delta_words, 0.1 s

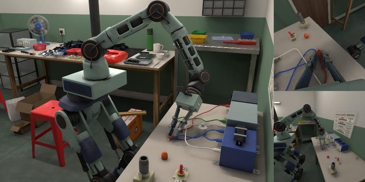R 146 553 931, -48 67 -57, -75 2 66, 20. Camera 1359, -1 36 93, 100 2 0

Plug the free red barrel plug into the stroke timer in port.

R left 3 near 3 tipaway 0
